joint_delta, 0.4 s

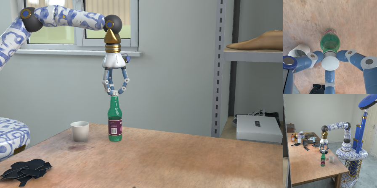R joints -55 38 -48 73 28 80 52, 530 240 955, 1 1 -100, 73 -68 0, 28, tips 0 -21 146, 19 11 147, -21 12 146. Torso joints 418. Camera 1057 -810 1174, -36 91 -20, 93 37 0

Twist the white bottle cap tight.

R500501501503501497499481t500521489i472483482m527484483
